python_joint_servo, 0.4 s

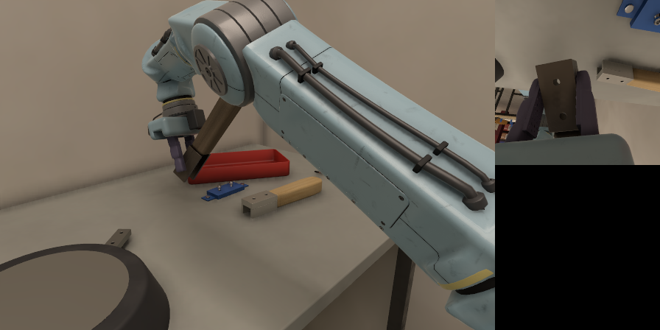R joints -4 55 -31 50 -116 -125 3, 655 -84 100, -35 4 -94, 32 -93 -15, 33. Torso joints 431. Camera 140 272 293, 68 -67 -31, -70 -71 -1
arm.servo_j([-0.070, 0.953, -0.547, 0.880, -2.023, -2.174, 0.054])
arm.gripper.move(0.033)
torso.move(0.431)

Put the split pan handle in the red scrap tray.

arm.servo_j([-0.065, 1.015, -0.752, 0.815, -2.077, -2.091, 0.596])
arm.gripper.move(0.000)
